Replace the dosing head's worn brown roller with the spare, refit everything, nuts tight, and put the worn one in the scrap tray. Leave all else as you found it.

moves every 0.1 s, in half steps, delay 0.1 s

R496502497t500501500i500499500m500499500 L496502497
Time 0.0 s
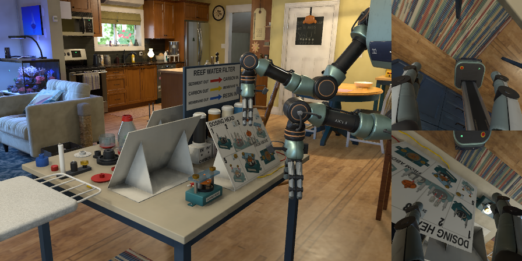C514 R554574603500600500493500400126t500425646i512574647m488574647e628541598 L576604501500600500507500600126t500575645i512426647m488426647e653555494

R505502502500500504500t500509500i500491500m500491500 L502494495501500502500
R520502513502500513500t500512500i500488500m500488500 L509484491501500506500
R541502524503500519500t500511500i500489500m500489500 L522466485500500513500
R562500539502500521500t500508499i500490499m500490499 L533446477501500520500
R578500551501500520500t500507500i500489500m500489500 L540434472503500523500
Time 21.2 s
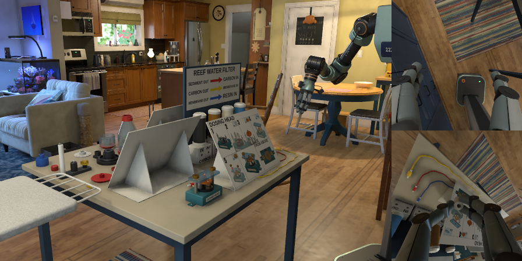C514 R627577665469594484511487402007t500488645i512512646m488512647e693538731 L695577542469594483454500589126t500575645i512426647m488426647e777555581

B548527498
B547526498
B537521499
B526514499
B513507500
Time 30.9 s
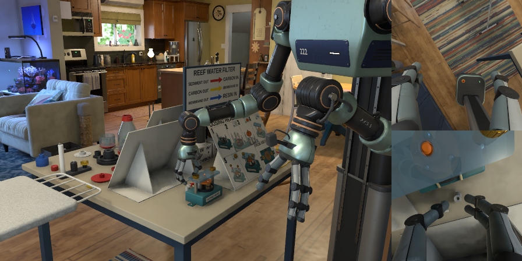C514 R495628572499600500413499450029t500477646i512523647m488523647e568550590 L545577421467594490469500595126t500575645i512426647m488426647e631555451

R503458501499606498500
R509460500500602500500
R513460500500600500500
R519464497499602498500
R523468497499602498500
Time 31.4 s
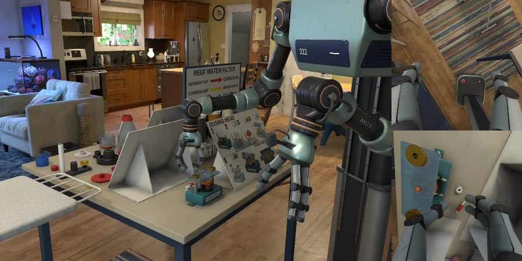C514 R498614572499600500414499550030t500476646i512523647m488523647e571546599 L545577421467594490469500595126t500575645i512426647m488426647e631555451

R528472497499600498500
R530476498500598500500
R534478497500600500500
R536480496499602498500
R536486496499598498500
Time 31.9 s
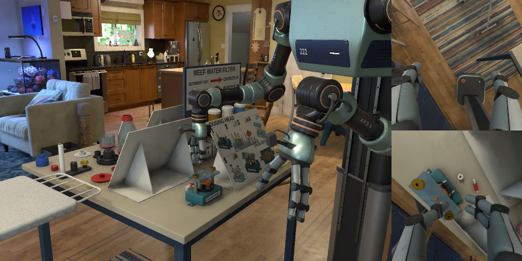C514 R506606571499600500480500598030t500476646i512523647m488523647e576542605 L545577421467594490469500595126t500575645i512426647m488426647e631555451

R536492496499590498500
R534496497500584500500
R528502497500572500500
R519510497499556498500
R509514500499534498500
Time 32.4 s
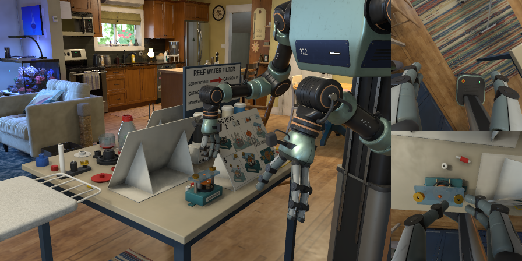C514 R516603569499600500558500581030t500476646i512523647m488523647e582538611 L545577421467594490469500595126t500575645i512426647m488426647e631555451

R503516501500520500500
R498516501500510500500
R496512502500504500500
R496508502
hold
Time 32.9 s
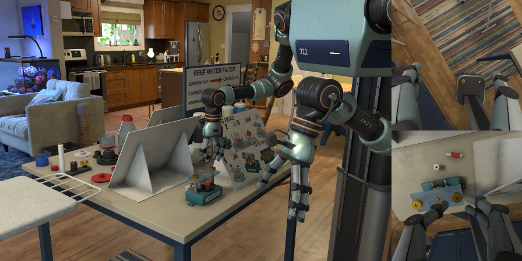C514 R518606569500600500573500569030t500476646i512523647m488523647e584539609 L545577421467594490469500595126t500575645i512426647m488426647e631555451

hold
hold
R498512501
R500520500499500498500
R500528500
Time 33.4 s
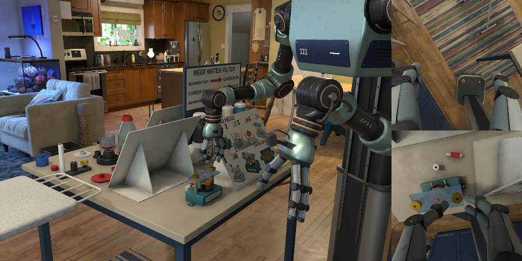C514 R518607569500600500573500569030t500476646i512523647m488523647e584539609 L545577421467594490469500595126t500575645i512426647m488426647e631555451

R498532501
R496528502
R496524502
R496520500
R496514502
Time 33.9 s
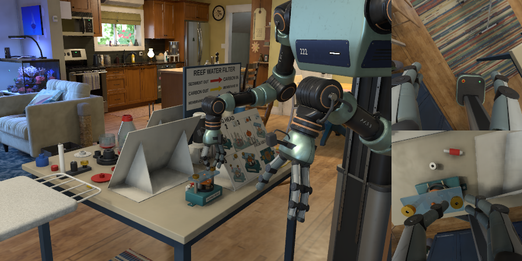C514 R518613569500600500573500569030t500476646i512523647m488523647e586542605 L545577421467594490469500595126t500575645i512426647m488426647e631555451

R498508501
R498506501
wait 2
Rt500506500i500495500m500495500
hold
Rt500506500i500495500m500495500
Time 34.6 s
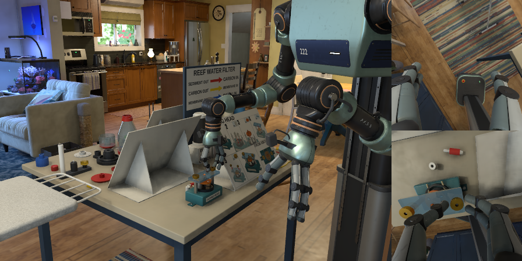C514 R518614569500600500573500569028t500477646i512522647m488522647e586543603 L545577421467594490469500595126t500575645i512426647m488426647e631555451

Ri500495500m500495500
Rt500501499i500495500m500495500
Ri500495500m500495500
Rt500503499i500499500m500499500
Rt500517494i500491496m500491496
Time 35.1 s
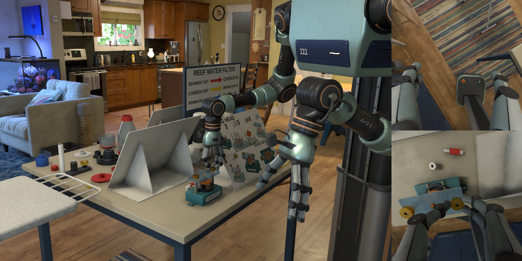C514 R518614569500600500573500569019t500480646i512516647m488516647e586543604 L545577421467594490469500595126t500575645i512426647m488426647e631555451

Rt500529486i500481491m500482491
Rt500536479i500474487m500474487
R499504503500492500500
R499504503500474500500
R499502503500454500500t500533480
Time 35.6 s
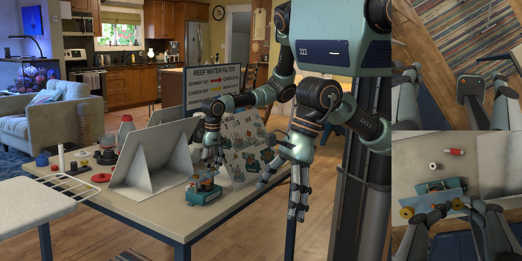C514 R518615569500600500571500570013t500484645i512514646m488515646e586543603 L545577421467594490469500595126t500575645i512426647m488426647e631555451

R499502503500436500500m500474487
R499504503500418500500
R499502503500400500500
R499502503500388500500
R497502504500384500500
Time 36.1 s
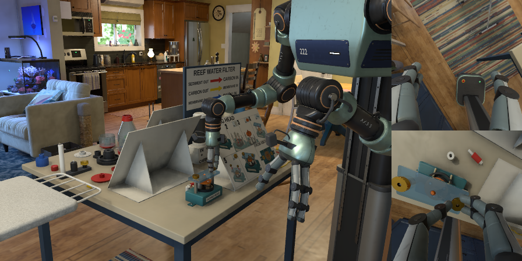C514 R518614569500600500513500599013t500484645i512514646m488515646e587543603 L545577421467594490469500595126t500575645i512426647m488426647e631555451

R497502504500384500500
R497502504500386500500
R496502504500386500500
R496502504500384500500
R496502504500386500500
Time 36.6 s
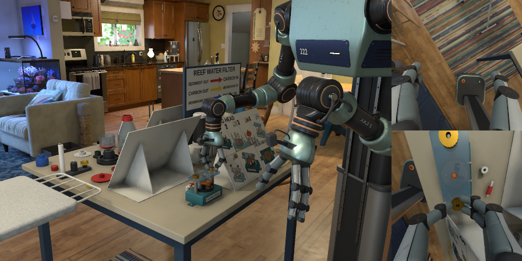C514 R518614569500600500419500559013t500484645i512514646m488515646e587543603 L545577421467594490469500595126t500575645i512426647m488426647e631555451

R495502503500388500500
R495502503500388500500
R495502503500388500500
R494502501500384500500
R494502501499386498500
